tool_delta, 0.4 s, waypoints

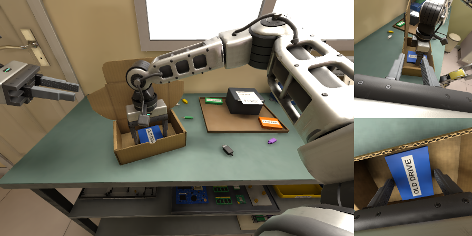R -89 336 335, 0 100 0, -94 0 -35, 88. L -266 161 316, 87 39 30, 31 5 -95, 36. Base. Head -28 38. Camera 1140, 0 61 79, 100 0 0

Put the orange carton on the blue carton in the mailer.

R500500500 L513477569503506492500 B500500500 E501500
